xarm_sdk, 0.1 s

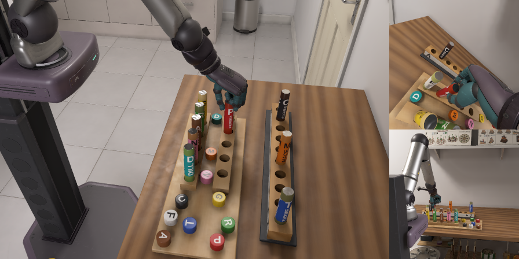R 574 -3 124, 0 0 -100, 100 2 0, 11, tips 15 26 124, 15 61 125, 6 44 71, -10 40 63, -21 39 57. Base. Camera 613 -753 685, -14 74 -65, 98 18 -1
arm.set_servo_cartesian([574.2, -3.0, 124.0, 179.8, 0.0, 91.0])
arm.set_gripper_position(97)
arm.move_thumb(15.2, 26.4, 124.4)
arm.move_index(15.5, 61.2, 125.5)
arm.move_middle(6.1, 43.5, 71.4)
arm.move_ring(-9.8, 40.4, 62.9)
arm.move_little(-21.0, 39.2, 56.9)
base.move(0.0, 0.0, 0.0)

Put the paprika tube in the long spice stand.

arm.set_servo_cartesian([574.3, -2.7, 128.4, 179.8, 0.0, 91.0])
arm.set_gripper_position(0)
arm.move_thumb(16.1, 38.7, 121.7)
arm.move_index(17.4, 50.3, 122.7)
arm.move_middle(6.1, 43.5, 69.0)
arm.move_ring(-9.8, 40.4, 60.6)
arm.move_little(-20.5, 40.2, 54.5)
base.move(-0.2, 0.2, 0.0)
